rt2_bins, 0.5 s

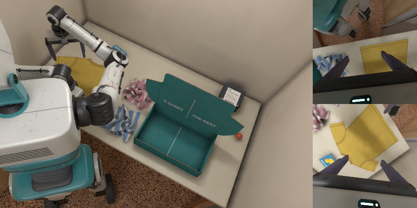R 501 -126 174, 0 0 -100, 0 100 0, 128. L 255 -120 113, 0 0 -100, 67 74 0, 128. Base. Camera -337 -266 1179, 44 -20 -88, -23 -97 11

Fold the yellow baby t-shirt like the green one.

0 105 92 123 128 127 76 48 127 126 126 128 128 130 45 128 128 128
